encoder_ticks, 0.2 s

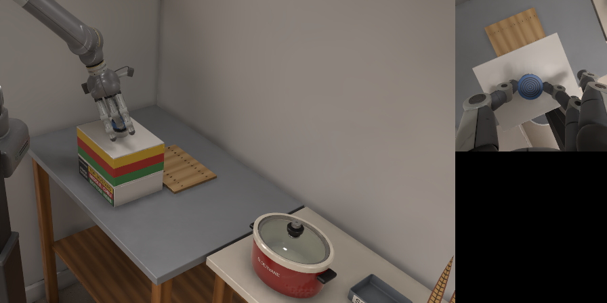R joints -33 39 -87 138 47 38 61, 334 -324 250, 6 -35 -94, -97 -26 3, 45, tips 0 -37 175, 30 97 176, 0 31 178, -30 95 175. Torso joints 897. Base. Camera -1216 -614 1085, 86 -4 -51, 1 -99 10
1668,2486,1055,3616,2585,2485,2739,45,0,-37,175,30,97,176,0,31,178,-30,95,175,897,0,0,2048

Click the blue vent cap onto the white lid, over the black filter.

1691,2483,1089,3622,2618,2459,2727,30,0,-10,167,30,97,176,0,-6,162,-30,95,175,897,0,0,2048
